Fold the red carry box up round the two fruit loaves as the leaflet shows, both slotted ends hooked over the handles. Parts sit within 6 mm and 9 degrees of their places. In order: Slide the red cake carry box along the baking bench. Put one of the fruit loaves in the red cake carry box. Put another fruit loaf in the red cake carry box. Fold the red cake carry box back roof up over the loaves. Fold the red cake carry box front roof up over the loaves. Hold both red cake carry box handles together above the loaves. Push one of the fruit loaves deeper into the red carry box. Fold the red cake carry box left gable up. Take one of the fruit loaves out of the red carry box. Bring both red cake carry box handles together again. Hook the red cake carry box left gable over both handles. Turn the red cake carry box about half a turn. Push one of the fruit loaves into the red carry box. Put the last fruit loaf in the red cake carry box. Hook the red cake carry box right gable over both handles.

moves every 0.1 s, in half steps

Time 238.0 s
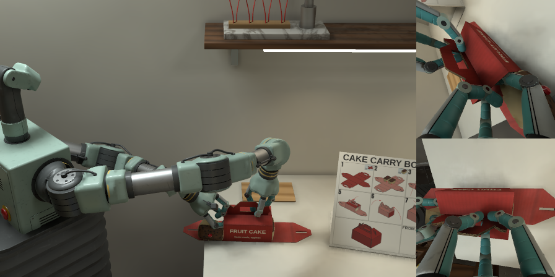C529 R540755590484598510581519444009t500487647i511506647m489506647e501683534 L516761590574566513477543413024t500517636i483510608m480489647e416727624

hold
Rm501500500
Li500500501
hold
Li501501502
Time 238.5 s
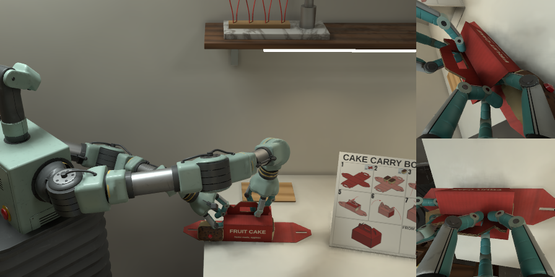C529 R540755590484598510581519444010t500487647i511507647m489506647e501683534 L516761590574566513477543413024t500517636i483509608m480489647e416727624

hold
Li502501502
Li501500500
Ri500501501 Li500499499
hold
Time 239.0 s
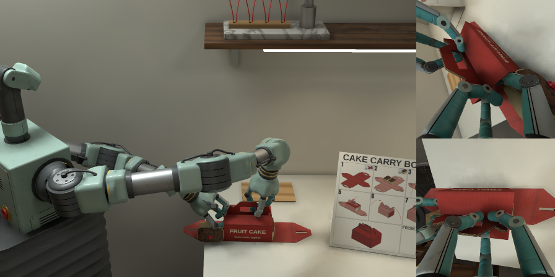C529 R540755590484598510581519444009t500487647i511507646m489506647e501683534 L516761590574566513477543413023t500518636i484510609m480489647e416727624

hold
Ri500501500 Li499500500
Rm501501500 Li499500500
Li498500500
Li499500500
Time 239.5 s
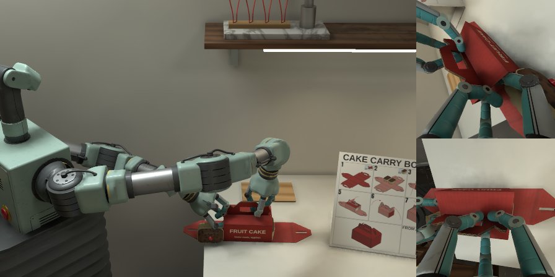C529 R540755590484598510581519444009t500487647i511506647m489506647e501683533 L516761590574566513476543413024t500518636i483510609m480489647e416727624

Li500500499
Li501500500
hold
Rm500501499
Rt500500499
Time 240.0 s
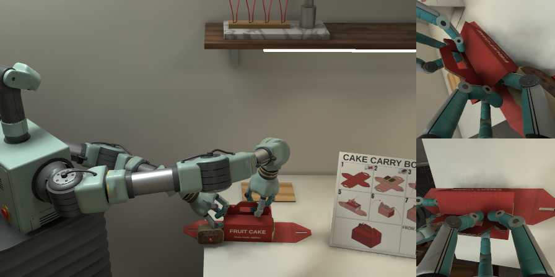C529 R540755590484598510581519444010t500487647i511506647m489506647e501683533 L516761590574566513476543413024t500518636i483510608m480489647e416727624

hold
Rm501501500
Rm499502500
Rt500503499i496498498m503499499 L496496500496500500500i501499500
Rt500506498i492496496m507496497 L494496500492500499500
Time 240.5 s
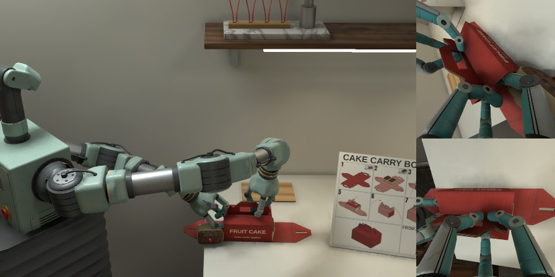C529 R540755590484598510581519444010t500487646i511506646m488507646e501683533 L516761590574566512476543413024t500518636i483510608m480489647e416727624

Rt500508497i489494494m510494495 L492496499486500501500
Rt500506497 L488496497480500500500
Rt500504498i494498497m507496496 L484496497478500500500i499500501
Rt500502499i497501499m505497498 L476494496478500500500i499500500
Rt500501500i498502500m504498499 L470486498482500501500
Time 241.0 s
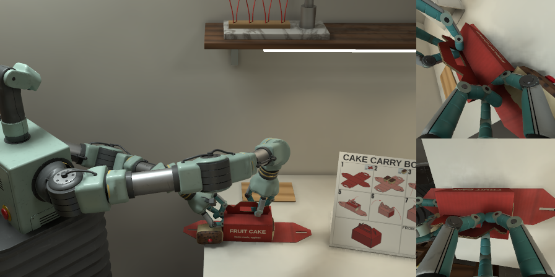C529 R540755590484598510581519444003t500491645i507503644m490505645e501683533 L514761589574568504476531408024t500518636i483509609m480489647e414730628

Rm503499499 L464478499
Rt500501499i499502500m502499499 L458470495496502496500t500499499
Rt500500499i499503501m501499500 L453468486503504490500
Rt500499500i500503501 L452470476508508481500t500499500e480520523
Rm501499500 L451472464512510473500t500500501e477528516
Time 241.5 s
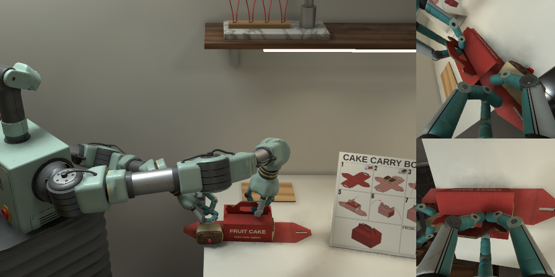C529 R540755590484598510581519444005t500490645i508504645m490506645e501683533 L506756587577564500476530408023t500517636i483509608m480489647e410733633

Rt500501500i498502499m503498499 L451474456513512465500e475534512
L452476450513512463500e474538504
Rm502498499 L455478454513512465500e476534502
Ri498502500 L463482461510510471500e482526501
L474486474508506481500
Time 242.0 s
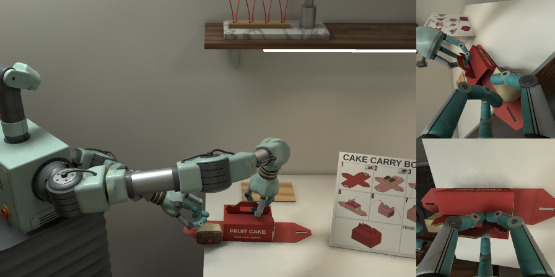C529 R540755590484598510581519444005t500490645i508504645m490505645e501683533 L498751578589545499477543413024t500518637i483509608m480489647e405740634

Ri499502500 L485492485
hold
L496496498500502498500
Rm501499500
hold
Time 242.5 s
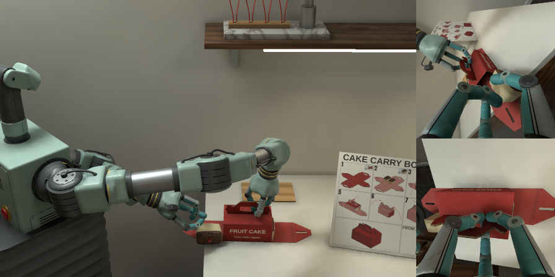C529 R540755590484598510581519444005t500490645i509504645m490505645e501683534 L496750576591540498478546414024t500518637i483509608m480489647e404742634

hold
L501498488500502498500
L504502474500506496500
L508506452498510494500
L509508438499514492500
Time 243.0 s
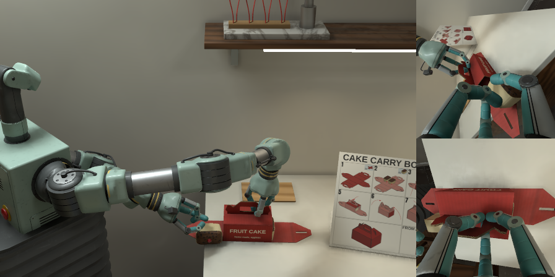C529 R540755590484598510581519444005t500490645i509504645m490505645e501683534 L497751573592539495476546414024t500518637i483509608m480489647e405742633

L511508429499516490500e514496469
L512510427499516488500e516494469
L511518435499516490500
L508528444499514490500
L505540464e492524473
